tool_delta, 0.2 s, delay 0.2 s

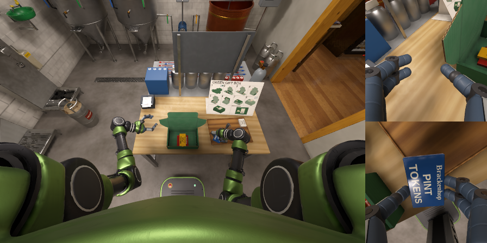R 259 831 342, 0 98 21, 88 10 -46, 50, tips 0 -32 145, 12 34 147, -12 34 147. L -216 774 448, 64 41 65, 56 34 -76, 46, tips 0 32 146, 12 -31 147, -12 -31 146. Base. Camera 947, 0 87 50, 100 0 0

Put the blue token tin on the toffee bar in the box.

R448395502498491466486t500515496i500486498m500487498 L500500501500500500500t500500500i500500499m500499500 B500500500
